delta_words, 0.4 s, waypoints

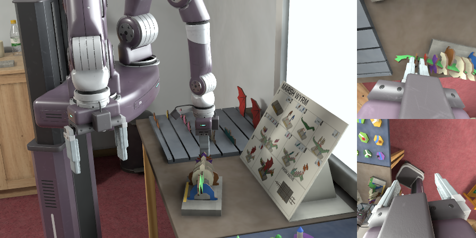R -181 432 931, 0 100 0, -85 0 -53, 94. L 58 646 1427, 1 100 0, -9 0 -100, 13. Base. Camera 719, -1 35 94, 100 4 0

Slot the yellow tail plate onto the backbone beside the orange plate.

R tipaway 0 L right 4 up 46 away 12 ccw 2 B500500500
